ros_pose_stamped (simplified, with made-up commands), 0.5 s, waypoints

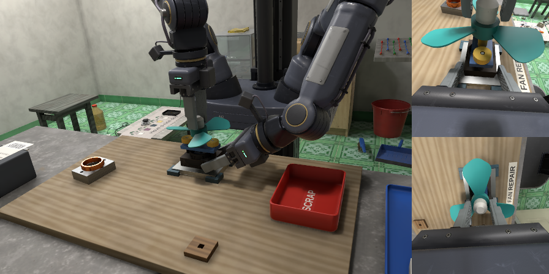R 458 -1 137, 0 0 -100, -100 -1 0, 35. L 458 34 47, 0 -87 -49, -100 0 0, 67. Base. Camera 1042 336 386, -80 -44 -40, -44 89 -9
right_pose: {position: {x: 0.4583, y: -0.0012, z: 0.1368}, orientation: {x: -0.709, y: 0.705, z: 0.001, w: 0.000}}
right_gripper: {position: 0.0348}
left_pose: {position: {x: 0.4579, y: 0.0338, z: 0.0466}, orientation: {x: 0.612, y: -0.610, z: 0.356, w: 0.355}}
left_gripper: {position: 0.0669}
base: {forward: 0.0000, left: 0.0000, turn_left: 0.000}

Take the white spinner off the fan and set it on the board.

right_pose: {position: {x: 0.4583, y: -0.0014, z: 0.1432}, orientation: {x: -0.709, y: 0.705, z: -0.002, w: 0.002}}
right_gripper: {position: 0.0128}
left_pose: {position: {x: 0.4576, y: 0.0349, z: 0.0431}, orientation: {x: 0.616, y: -0.609, z: 0.356, w: 0.350}}
left_gripper: {position: 0.0671}
base: {forward: -0.0001, left: -0.0001, turn_left: 0.000}
